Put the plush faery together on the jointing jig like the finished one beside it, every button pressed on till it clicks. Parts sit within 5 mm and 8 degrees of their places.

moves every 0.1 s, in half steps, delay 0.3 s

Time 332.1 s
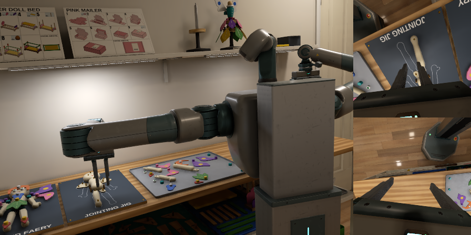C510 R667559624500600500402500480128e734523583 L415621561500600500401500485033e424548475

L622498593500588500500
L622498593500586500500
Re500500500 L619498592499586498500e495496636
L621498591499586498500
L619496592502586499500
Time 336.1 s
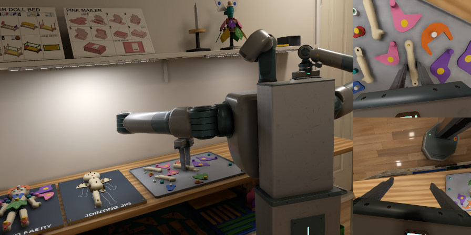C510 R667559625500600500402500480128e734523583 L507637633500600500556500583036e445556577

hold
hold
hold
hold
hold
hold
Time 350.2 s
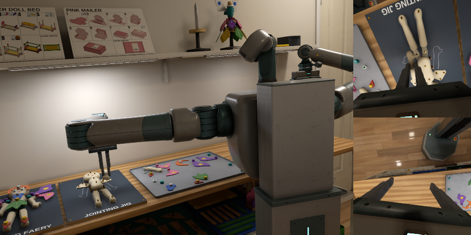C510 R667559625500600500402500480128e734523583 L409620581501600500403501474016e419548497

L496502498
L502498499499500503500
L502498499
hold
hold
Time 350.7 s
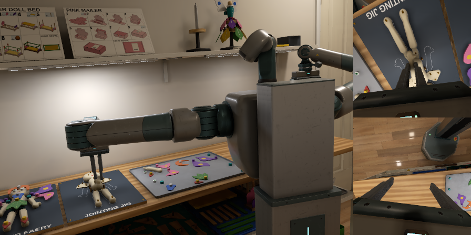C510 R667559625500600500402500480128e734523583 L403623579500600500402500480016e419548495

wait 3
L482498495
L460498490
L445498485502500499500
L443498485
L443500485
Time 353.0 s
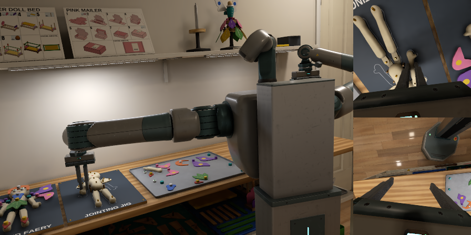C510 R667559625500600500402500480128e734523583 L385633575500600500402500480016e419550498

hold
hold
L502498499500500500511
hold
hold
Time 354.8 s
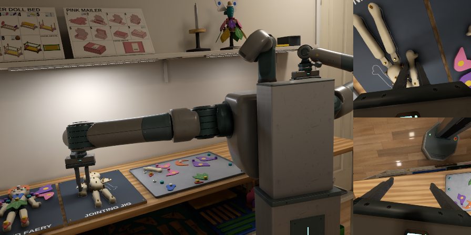C510 R666559625500600500402500480128e734523583 L385635575500600500402500480027e419550499

L553426537500488500500
L581448562500478500504
L603474581499470498500
L612488589499466498500
L615496590500466500500
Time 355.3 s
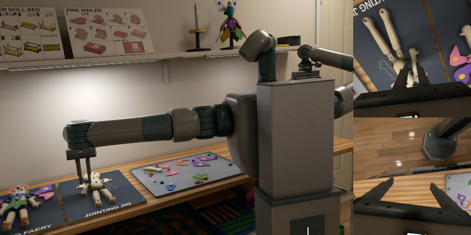C510 R667559624500600500402500480128e734523583 L389624578499600500402500478027e419549498

L618498590500466500500
L618496590502466499500e503502586
L618496590502464499500
L618496590502464499500
L618498590502466499500
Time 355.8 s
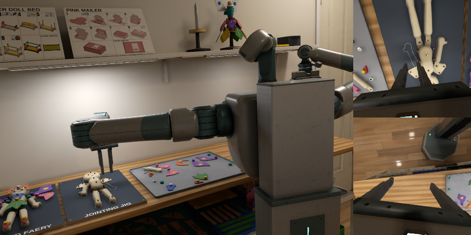C510 R667559625500600500402500480128e734523583 L412621596499600500410499456031e419550511

L616498592501466497500
L616498592501466497500
L616498592500464500500e535502618
L614502588500466500500
L603514579500470500500
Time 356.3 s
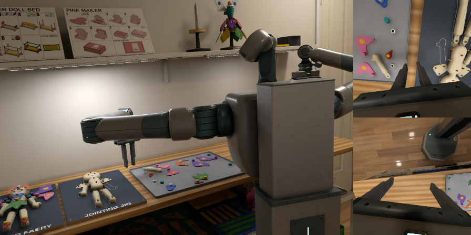C510 R667559625500600500402500480128e734523583 L437621616500600500424500435031e422551532

L585530564502476499500
L555544541
L526548519
L509536503
hold
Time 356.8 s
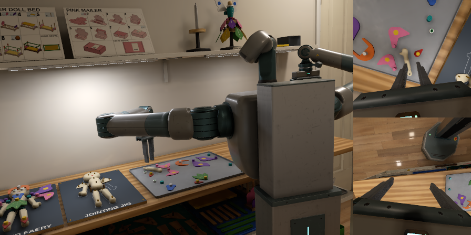C510 R667559625500600500402500480128e734523583 L460623634500600499442499419031e430553555

L499504498
hold
hold
hold
hold
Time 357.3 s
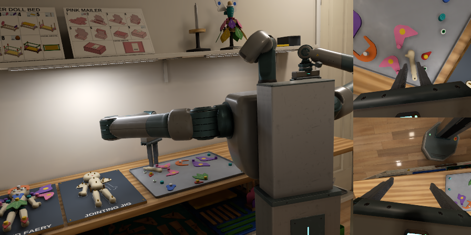C510 R667559625500600500402500480128e734523583 L463630637500600500444500417031e431556558

hold
hold
L498498497
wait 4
L501514497
L501528497
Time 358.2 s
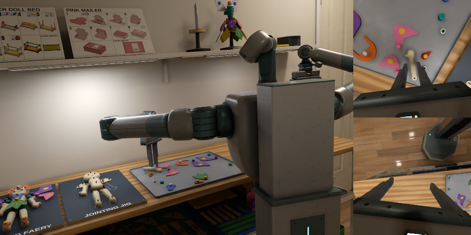C510 R667559625500600500402500480128e734523583 L463630636500600500444500417031e431556557

L500540496
L501540497
L501528497
hold
L499502498
L499500498500500500485
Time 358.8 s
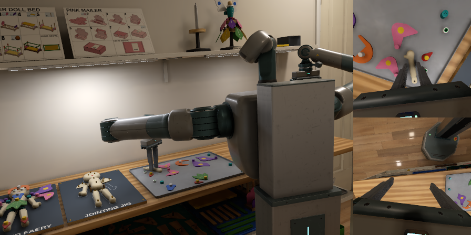C510 R667559625500600500402500480128e734523583 L463636636500600500444500417031e432560557

hold
hold
hold
hold
hold
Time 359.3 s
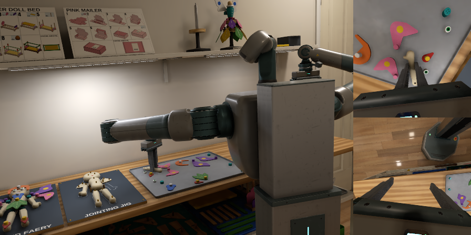C510 R667559625500600500402500480128e734523583 L463637636500600500444500417019e432560557

hold
L501498497
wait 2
L499480498500500500497
L499458498500500500496
L498424497500500500490e496464498
L490404488e493456493
L483422478500502500503e489464483
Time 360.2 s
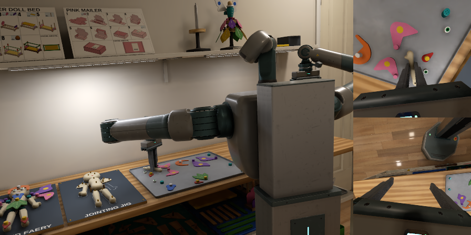C510 R667559625500600500402500480128e734523583 L463636636500600500444500417016e432560557

L485458481
hold
hold
L499498498
hold
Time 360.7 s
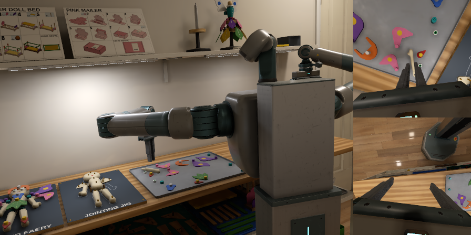C510 R667559624500600500402500480128e734523583 L461622634500600500443500418015e430553554

hold
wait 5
L492490488
L480484477500504500500
L457484456500508500500
L438488438500514500500
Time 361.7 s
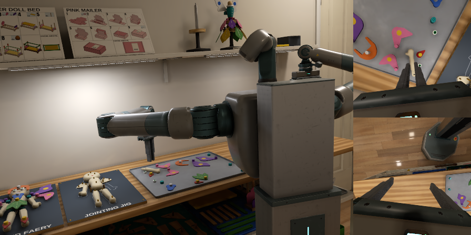C510 R667559625500600500402500480128e734523583 L460622634500600500443500418015e430553554

L419494419500518500500
L410496408500522500500
L404498403500524500500
L403498401500524500500
L409500407500522500500
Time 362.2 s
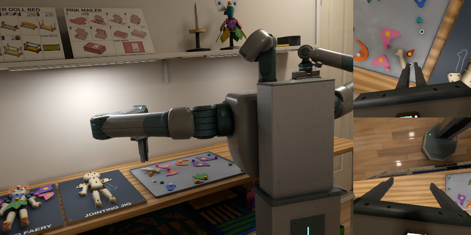C510 R667559625500600500402500480128e734523583 L449620622500600500436500423015e423552538

L417502416500518500500
L438510438498514501500
L461518458
L481516479
hold
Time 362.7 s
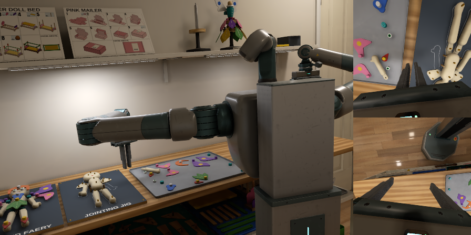C510 R667559624500600500402500480128e734523583 L431620605500600501425501433015e419551520

hold
hold
hold
hold
hold
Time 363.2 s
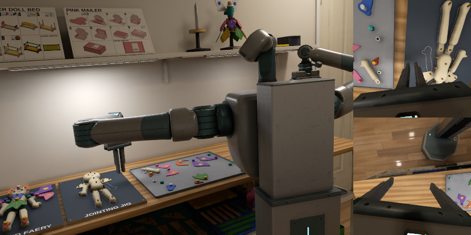C510 R667559625500600500402500480128e734523583 L425623599500600500423500436015e419551515

hold
L511492510
L527486523502498499516
L550486548502492499500e504494554
L572490568500484500500
L590494587500478500500
L600496595500476500500
L606496601500474500500
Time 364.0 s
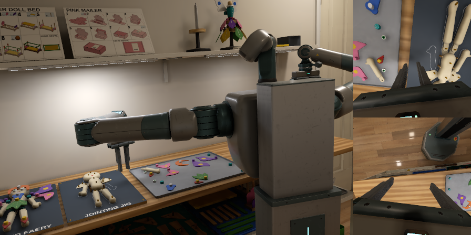C510 R667559624500600500402500480128e734523583 L430621605500600500425500434031e419551518

L606500598500476500500
L596512590500478500500
L580528577503482501500
L553542549503488501500
L527548523e516518532
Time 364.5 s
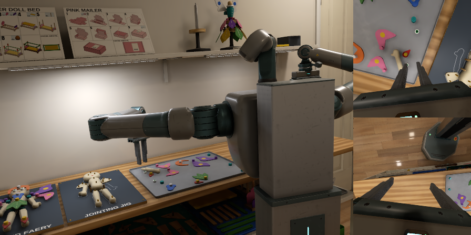C510 R667559625500600500402500480128e734523583 L452621625500600499438500422031e425552542

L508536505
hold
hold
hold
hold
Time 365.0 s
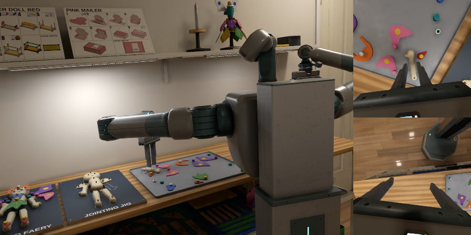C510 R667559625500600500402500480128e734523583 L460629634500600500444500417031e430556554

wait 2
L502512499
L502528499
L502538499
L501540497
L499526498
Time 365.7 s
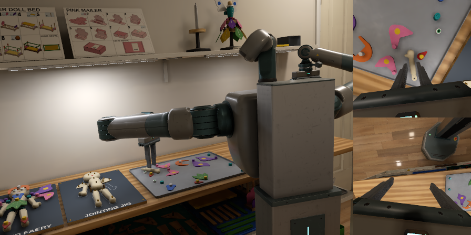C510 R667559625500600500402500480128e734523583 L461631634500600500443500417031e430557554

hold
hold
L502500499500502500484
hold
hold
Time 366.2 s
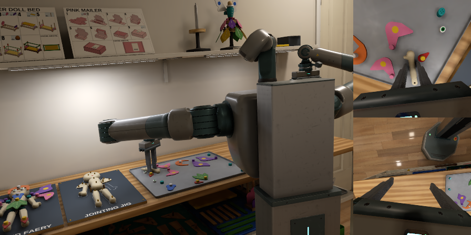C510 R667559625500600500402500480128e734523583 L460637634500600500444500417031e430559554

hold
hold
hold
hold
hold
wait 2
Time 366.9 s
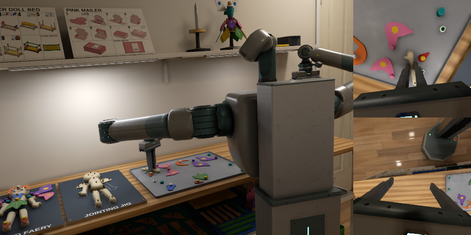C510 R667559625500600500402500480128e734523583 L461637634500600500443500418016e430559554

L501482497500500500497
L501460497500500500496
L498428497500498500509
L491410489500500500500
L472418471500504500500
L470450469499506498500
Le492486484
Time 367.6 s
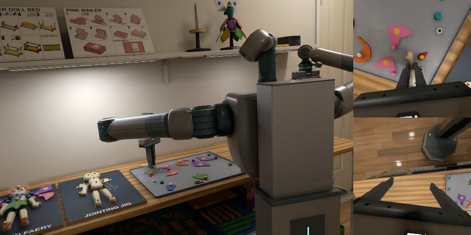C510 R667559625500600500402500480128e734523583 L461630634500600500443500418015e430557554

hold
hold
hold
hold
hold
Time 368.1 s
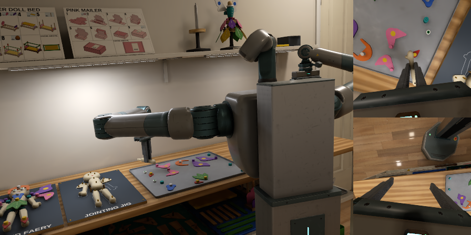C510 R667559625500600500402500480128e734523583 L456621630501600500441500419015e427553549

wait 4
L489490486500502500500
L473484472501504502500
L446484447501510502500
L425490425500516500500
L408496405500522500500
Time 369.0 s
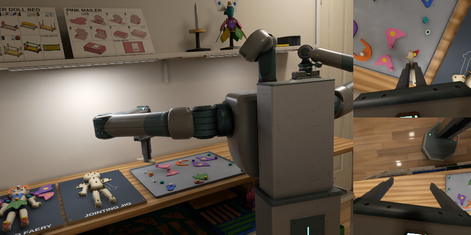C510 R667559625500600500402500480128e734523583 L456621629500600500440500420015e427552549

L398498397500524500500
L398498397500526500500
L405500404500524500500
L428510425498518501500
L453520449498510501500
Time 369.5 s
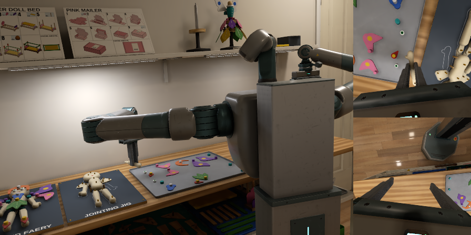C510 R667559624500600500402500480128e734523583 L436619610500600500429500430015e420551526

L475518473
hold
hold
hold
hold
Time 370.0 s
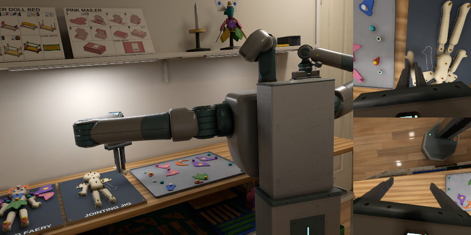C510 R667559625500600500402500480128e734523583 L425622600500600500423500436015e419551515

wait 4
L486498485
L470498472
L458498461
L454498458
L454498458
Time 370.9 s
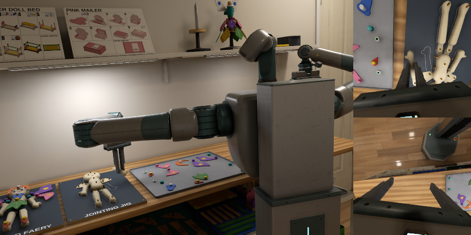C510 R667559625500600500402500480128e734523583 L424623598500600500423500436015e419551514

L456502462
L465504468
L476510477
L489520486
L496530493
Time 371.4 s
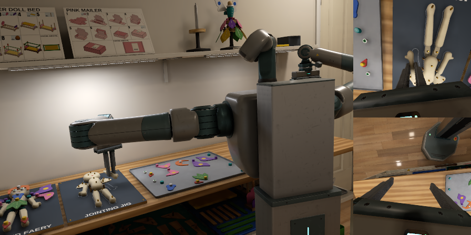C510 R667559625500600500402500480128e734523583 L414623590500600500423500436015e419550506

L501532497
L502530499
L501524497
L501518497
L502514499
